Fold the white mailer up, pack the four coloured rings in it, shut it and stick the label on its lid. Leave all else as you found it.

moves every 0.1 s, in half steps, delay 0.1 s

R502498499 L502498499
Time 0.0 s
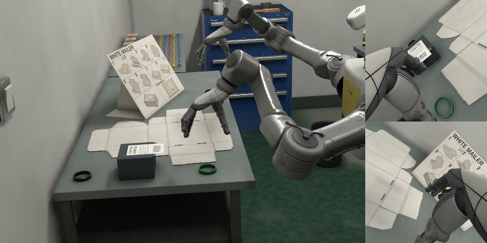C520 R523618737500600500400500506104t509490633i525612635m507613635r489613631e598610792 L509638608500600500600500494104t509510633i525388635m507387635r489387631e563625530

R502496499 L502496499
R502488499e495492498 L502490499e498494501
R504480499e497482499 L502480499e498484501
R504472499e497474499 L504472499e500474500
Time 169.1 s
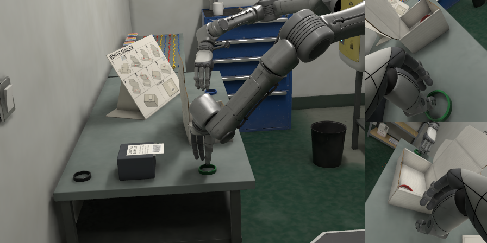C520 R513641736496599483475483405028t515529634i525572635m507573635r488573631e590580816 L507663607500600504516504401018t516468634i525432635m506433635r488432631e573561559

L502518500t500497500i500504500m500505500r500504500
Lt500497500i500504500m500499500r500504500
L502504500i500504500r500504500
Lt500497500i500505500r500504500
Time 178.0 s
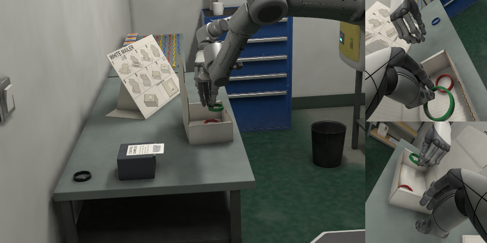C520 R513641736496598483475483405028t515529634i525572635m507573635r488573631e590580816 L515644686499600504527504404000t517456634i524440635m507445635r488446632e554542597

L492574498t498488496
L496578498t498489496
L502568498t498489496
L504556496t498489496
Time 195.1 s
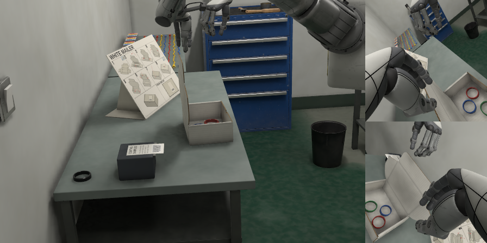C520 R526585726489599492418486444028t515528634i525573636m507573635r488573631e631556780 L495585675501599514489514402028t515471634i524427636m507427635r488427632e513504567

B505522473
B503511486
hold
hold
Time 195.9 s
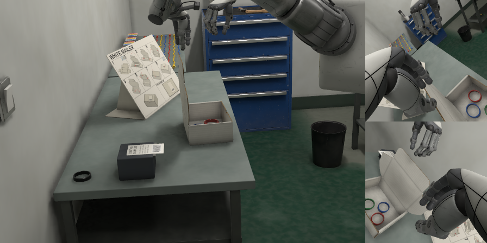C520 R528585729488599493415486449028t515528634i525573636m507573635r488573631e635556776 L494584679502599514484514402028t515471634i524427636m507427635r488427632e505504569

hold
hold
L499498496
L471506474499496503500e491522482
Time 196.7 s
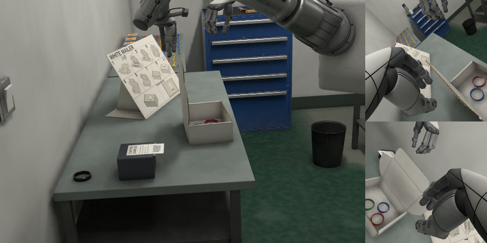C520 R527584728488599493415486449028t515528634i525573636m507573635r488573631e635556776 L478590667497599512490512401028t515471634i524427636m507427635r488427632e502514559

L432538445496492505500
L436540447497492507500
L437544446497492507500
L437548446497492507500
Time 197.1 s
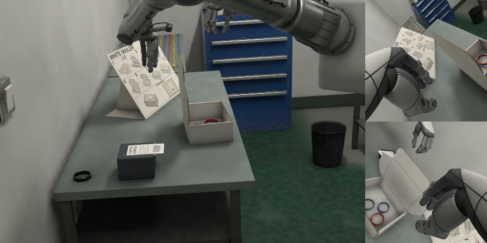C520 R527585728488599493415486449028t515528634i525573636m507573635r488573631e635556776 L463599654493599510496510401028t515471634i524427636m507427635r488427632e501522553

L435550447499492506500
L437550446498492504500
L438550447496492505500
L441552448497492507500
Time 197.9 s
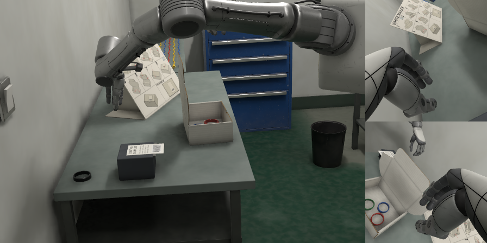C520 R527585728488599493415486449028t515528634i525573636m507573635r488573631e635556776 L434624631485599506507507400028t515471634i524427636m507427635r488427632e497540548

L445558450498494504500
L446560452498492504500
L449560452497492507500
L448562451497494507500
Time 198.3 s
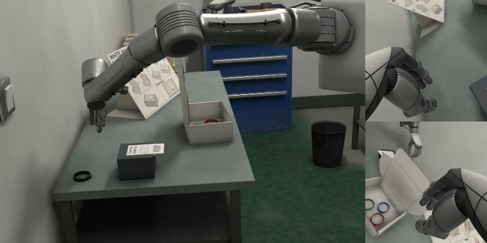C520 R527585728488599493415486449028t515528634i525573636m507573635r488573631e635556776 L421638620482598503512505401028t515471634i524427636m507427635r488427632e495552548

L449564452499494506500
L452566453499494506500
L458564459497494507500
L476538475498496504500
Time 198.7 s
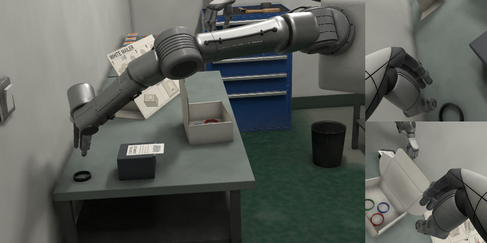C520 R527585728488599493415486449028t515528634i525573636m507573635r488573631e635556776 L409653609479598501516505401028t515471634i524427636m507427635r488427632e493567552

L496510493
hold
hold
hold
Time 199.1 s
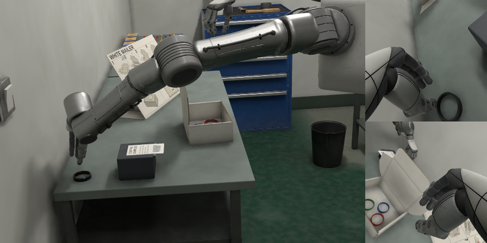C520 R527585728488599493415486449028t515528634i525573636m507573635r488573631e635556776 L408654608479598501516504401028t515471634i524427636m507427635r488427632e493569553

hold
L501498502
R501500502 L501496504
hold
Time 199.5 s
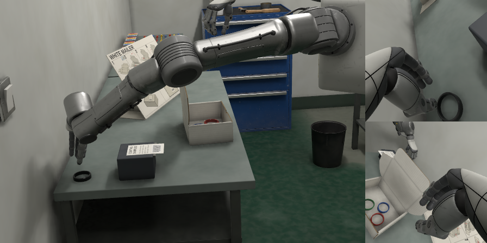C520 R527585728488599493415486449028t515528634i525573636m507573635r488573631e635556776 L408654608479598501516504401028t515471634i524427636m507427635r488427632e493569553

hold
R504498499
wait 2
Le501524502
Le505538497
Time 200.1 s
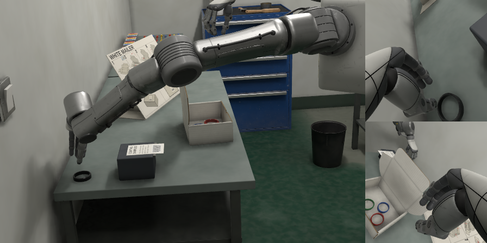C520 R527585728488599493415486449028t515528634i525573636m507573635r488573631e635556776 L408654608479598501516504401028t515471634i524427636m507427635r488427632e493569553

Le506540498
Le506540501
Le505540504
Le506540506
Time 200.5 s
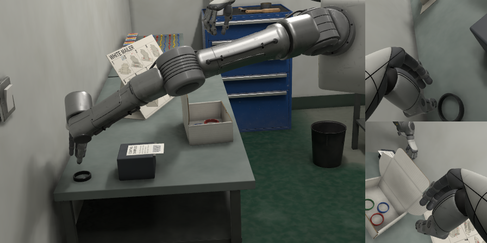C520 R527585728488599493415486449028t515528634i525573636m507573635r488573631e635556776 L408654609479598501516504401028t515471634i524427636m507427635r488427632e494576551

Le506540508
Le505540511
Le506540513
Le504536514
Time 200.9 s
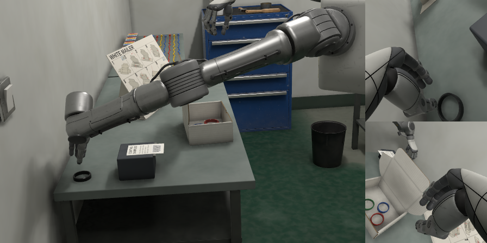C520 R527585728488599493415486449028t515528634i525573636m507573635r488573631e635556776 L408654608479598501516504401028t515471634i524427636m507427635r488427632e496585551

Le504536517
Le505536518
Le504534521
Le504532524
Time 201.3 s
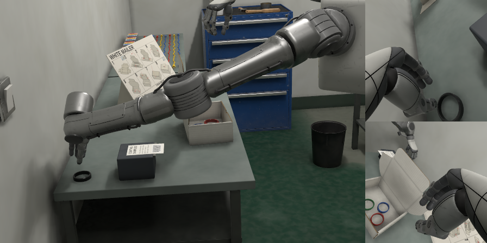C520 R527585728488599493415486449028t515528634i525573636m507573635r488573631e634556776 L408654608479598501517504401028t515471634i524427636m507427635r488427632e498591552

Le504532524
Le504530524
Le503528527
Le503526529
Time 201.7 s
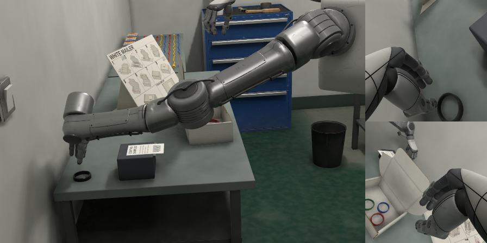C520 R527585728488599493415486449028t515528634i525573636m507573635r488573631e634556776 L408654608479598501516504401028t515471634i524427636m507427635r488427632e500599555

L503496501e504526531
Le503526534
Le503524534
L503502501t500498500i500503500m500502500r500503500e502518532
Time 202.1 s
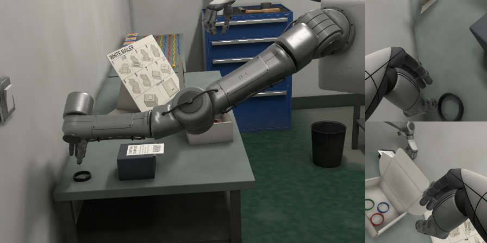C520 R527585728488599493415486449028t515528634i525573636m507573635r488573631e635556776 L408654609479598501516505401028t515471634i524427636m507427635r488427632e501604559

L503516498t501495500i500506500m500505500r500506500e500512524
L503530498
L503538498t501496500i500506500m500505500r500506500
L502538499t501496500i500506500m500505500r500506500
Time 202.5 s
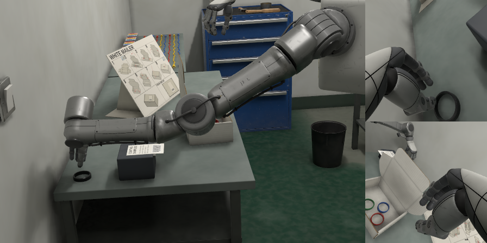C520 R527585728488599493415486449028t515528634i525573636m507573635r488573631e634556776 L408660608479598501516505401018t516467634i524433636m507432635r488433632e502609564

L502536499t501496500i500506500m500505500r500506500
L503530501t501496500i500506499m500505500r500506500
L503516501t501496500i500506499m500505500r500506500
Lt501496500i500505500m500505500r500506500
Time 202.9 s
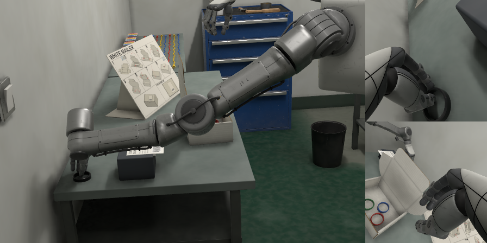C520 R527585728488599493415486449028t515528634i525573636m507573635r488573631e635556776 L408666608479598501516505401007t516463634i524440635m507438635r488440632e502609566

Lt501496500m500505500
Lt501496500i500504500m500505500
Lt500499500i500502499m499500500r500502499
L506512494t500494498i499505498m500500499r500503500
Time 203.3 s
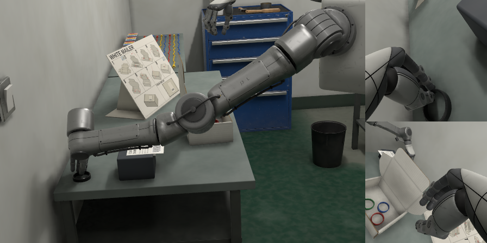C520 R527585729488599493415486449028t515528634i525573636m507573635r488573631e634556776 L408666609479598502516505402000t517459635i525443636m507443636r488445632e501609566

Lt501488496i499508497m500502498
L506504494t501487495i499509496r500502500
L506478494t501488495i498510496m499505498
L505448497t501489496
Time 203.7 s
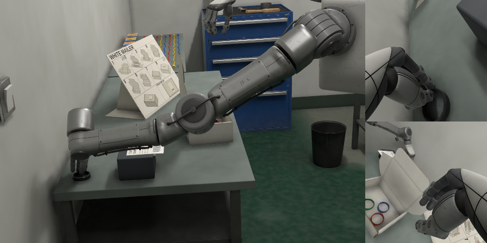C520 R527585729488599493415486449028t515528634i525573636m507573635r488573631e634556776 L408666608479598501517505401000t517457634i525444635m507443635r488448632e502609565

L507424500t500492497i498508497m500504498r500501500
L516418502t500493498i499507498m500502500
L523416506t500491497i499508497
L534416508t500489496m500502499e506496477
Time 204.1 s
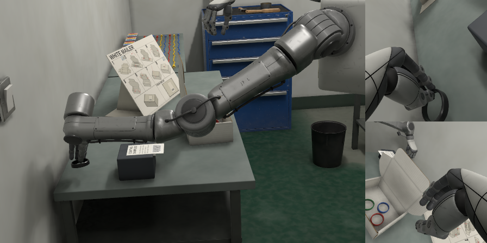C520 R527585728488599493415486449028t515528634i525573636m507573635r488573631e634556776 L409653608479598501517504401000t517458634i525444636m507444635r488449632e502608560

L556428508t501487496i498508497
L577446506502498499500t501487496
L595470506t501487496m500503499
L606488504502498499500t500488495i498509496
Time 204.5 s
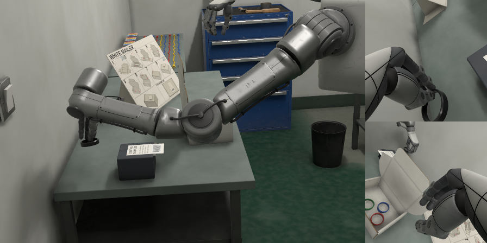C520 R527585728488599493415486449028t515528634i525573636m507573635r488573631e634556776 L423637610478598500518504402000t517457634i525444636m507444635r488449632e510612547

L609496504t500488496i498510496e551538451
L610496506501498497500t500488496e551534458
L610498506501498497500t500488495e550530459
L609498504501498497500t501488495e548524460
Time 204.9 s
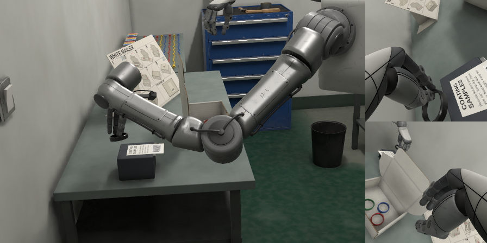C520 R527585728488599493415486449028t515528634i525573636m507573635r488573631e634556776 L446636611478597500519504402000t517457634i525444636m507444635r488449632e522619535

L610498503501498497500t501488495e548522463
L610496506t501488496
L610498506501498497500t501488496
L608500510t501488496
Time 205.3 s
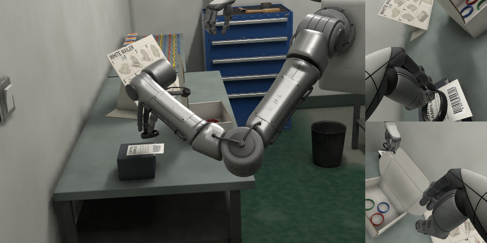C520 R527585728488599493415486449028t515528634i525573636m507573635r488573631e634556776 L470635612478598500521504402000t517457634i525445636m507444635r488449632e533623527

L608502517502498499500t501488496
L607502522t501488496i498508497
L605502528499498498500t501488496
L603504532499496498500t501488496
